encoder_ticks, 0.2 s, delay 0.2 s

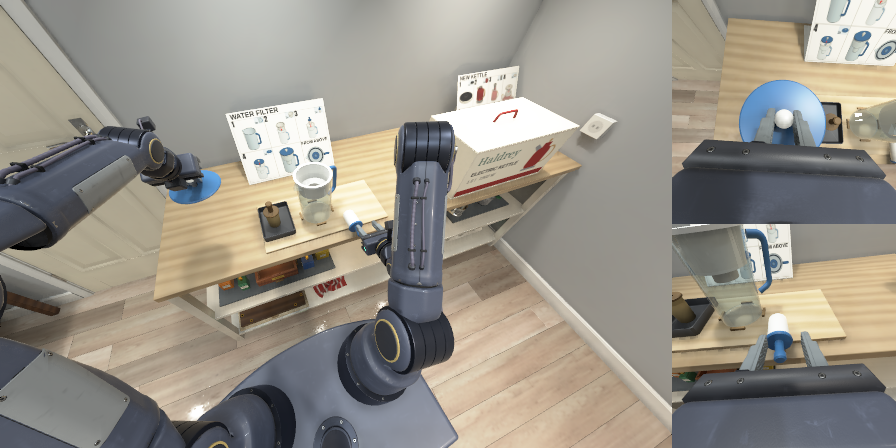R joints 11 43 -35 144 -29 -84 -1, 415 -336 96, 93 -10 -36, -10 -99 0, 48. L joints -24 30 -9 79 -25 42 17, 633 113 307, 58 -9 -81, -15 -99 0, 25. Torso joints 489. Camera 41 -34 716, 55 -27 -79, -44 -90 0
2172,2533,1653,3687,1714,1095,2039,48,1774,2390,1941,2951,1763,2521,2239,25,489

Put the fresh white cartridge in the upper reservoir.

2189,2556,1659,3685,1710,1060,2031,48,1774,2390,1941,2951,1763,2522,2239,0,489
